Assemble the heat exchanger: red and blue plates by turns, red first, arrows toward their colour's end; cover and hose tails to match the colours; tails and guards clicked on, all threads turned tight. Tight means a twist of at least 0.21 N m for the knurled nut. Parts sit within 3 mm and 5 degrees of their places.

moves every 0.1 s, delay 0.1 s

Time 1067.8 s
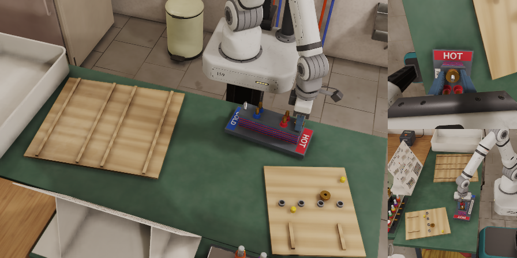C547 R580768501500600500499500400034e557641562

R500500500499440500500
R500500500500440500500
R500500500500440500500
R500500500500440500500
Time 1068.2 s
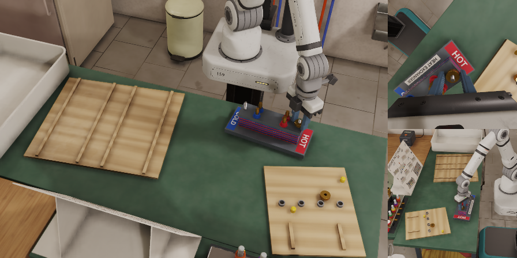C547 R580768501500600500567500426034e557641562

R499500500499441500500
R500500500499449500500
R500499500500461500478
R500499500500477500500
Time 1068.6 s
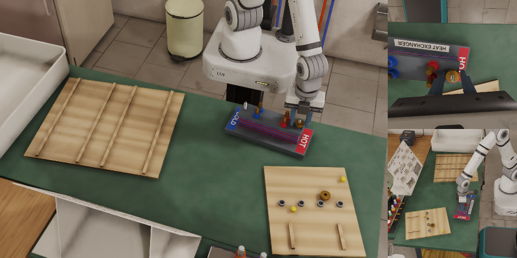C547 R580768501500600500599500489032e557641562

R500500500
hold
R500500500500503500500
R500500500500515500500
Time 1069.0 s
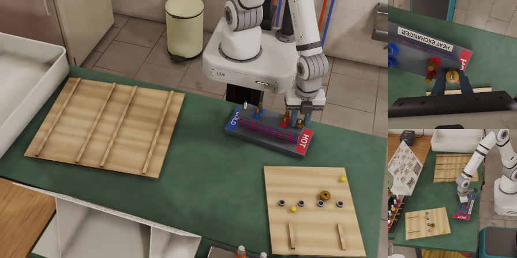C547 R580768501500600500600500494027e557641562

R500500500500529500500
R500500500500544500500
R500500500500554500500
R500500500501559500500
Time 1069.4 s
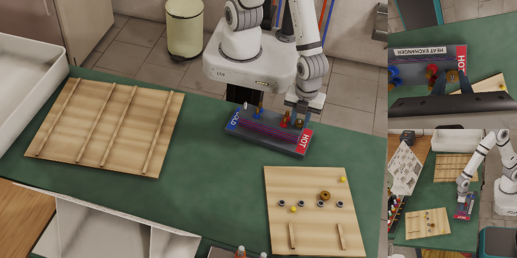C547 R580768501500600500575500434027e557641562

R500500500501560500500
R500500501501560500500
R500500501500560500500
R499500501500560500500
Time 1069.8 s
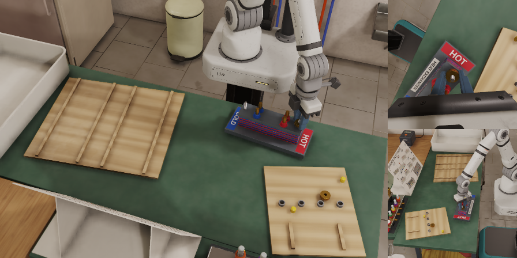C547 R580768501500600500511500401027e557641562

R499501501501560500500
R499501501501560500500
R499501501501560500500
R500501501501560499500
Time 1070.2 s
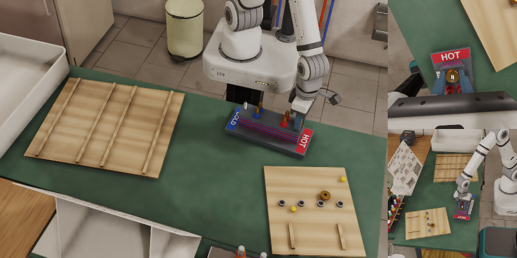C547 R580768501500600500425499434027e557641562

R500501501500561499500
R500501501500561499500
R500501501501560499500
R500501501501560499500
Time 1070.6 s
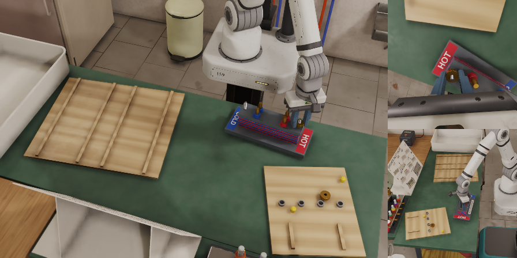C547 R580768501500600499400500503027e557641562

R500501501501560499500
R500501501501560500500
R500501501500560500500
R500501501500560500500
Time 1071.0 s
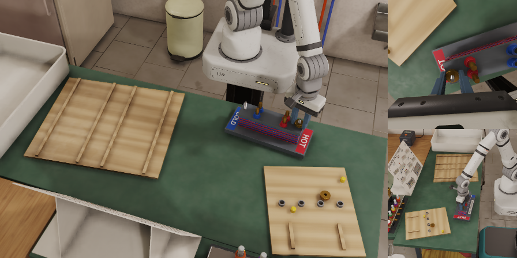C547 R580768501500600500436500577027e557641562

R500501501500560499500
R500501501500561499500
R500501501500561500500
R500501501501560500500
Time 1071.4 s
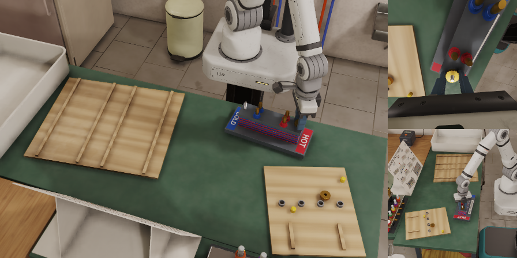C547 R580768501500600500527500596026e557641562

R500501501501558500500
R500501501500551500500
R500501501500540500510
R500501501500523500508
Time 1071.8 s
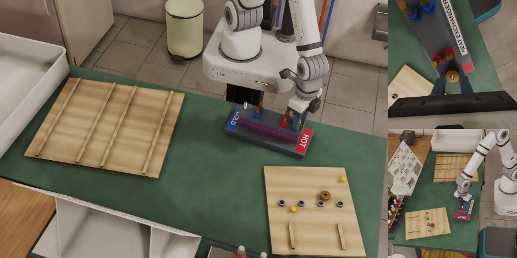C547 R580768501500600500580500559030e557641562

hold
hold
hold
hold
R500499500500486500500
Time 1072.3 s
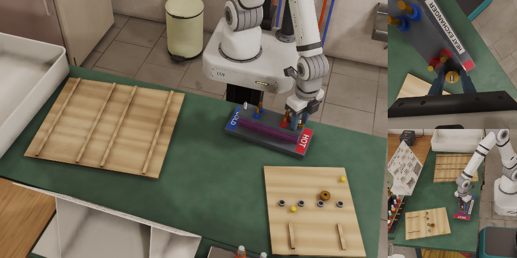C547 R580768501500600500582500557034e557641562

R500499500500470500500
R500499500500455500500
R500500499500446500500
R500500499500441500500
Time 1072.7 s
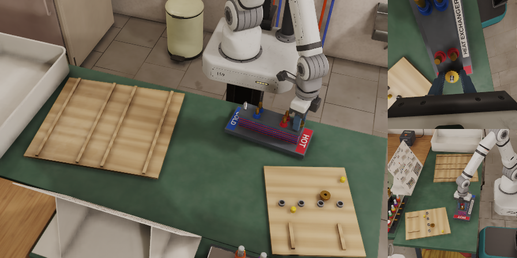C547 R580768501500600500538500593034e557641562

R500500500500440500500
R500500500500440500500
R500500500500440500500
R500500500500440500500
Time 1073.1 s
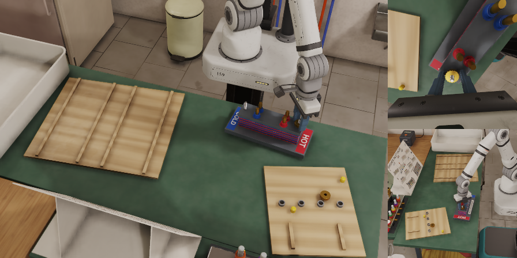C547 R580768501500600500446500584034e557641561

R500499500500440500500
R500499500500440500500
R500500500500440500500
R500500500500440500500
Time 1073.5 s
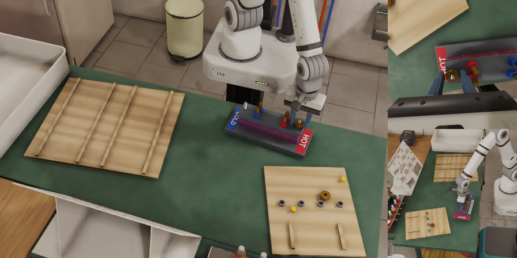C547 R580768501500600500403500525034e557641561

R500500500499440500500
R500499500499440500500
R500500500500440500500
R500500500500440501500
